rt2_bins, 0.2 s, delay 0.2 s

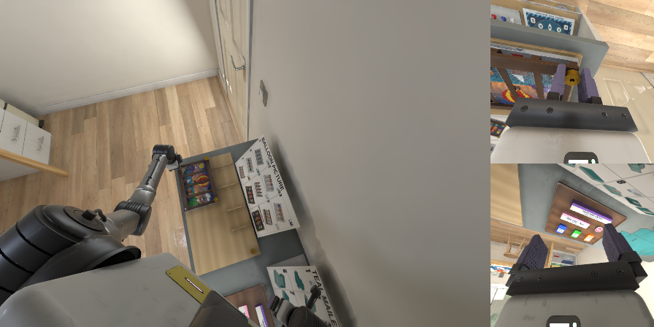R 74 -210 1077, -20 7 -98, -7 -100 -6, 94. L 285 534 877, 0 0 -100, 63 77 0, 24. Base. Camera 206 31 1797, 30 20 -93, 56 -83 0

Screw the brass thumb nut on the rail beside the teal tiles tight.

0 128 128 128 128 128 128 0 129 128 128 128 128 41 254 128 128 128
